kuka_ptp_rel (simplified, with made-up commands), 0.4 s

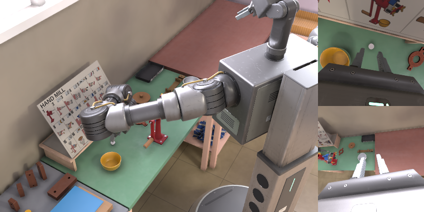R joints 111 66 -78 131 -66 1 -55, 511 -272 1112, 60 45 -66, 60 -80 0, 32. L joints 66 69 -86 120 -72 -36 -17, 434 455 751, 30 16 -94, 46 -89 0, 38. Torso joints 659. Base. Camera -634 892 1908, 64 -40 -65, -53 -85 0

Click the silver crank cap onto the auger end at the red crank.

L: PTP_REL {A1 -3.56, A2 -1.10, A3 -0.38, A4 -4.67, A5 6.21, A6 -1.39, A7 -6.09}
